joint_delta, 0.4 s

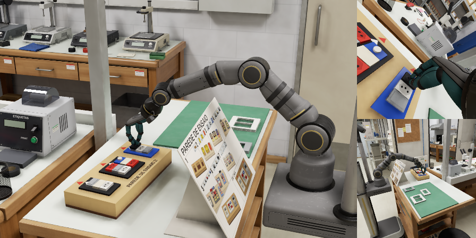R joints 7 42 9 73 -17 29 14, 662 -2 91, 0 -1 -100, 100 -8 0, 2, tips 13 32 105, 18 47 105, 3 47 105. Torso joints 585. Base. Camera 12 1375 793, 31 -87 -38, -94 -33 0

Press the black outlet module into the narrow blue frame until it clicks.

R495521491506495474507503t500498500i500501500m500501501 B500500500
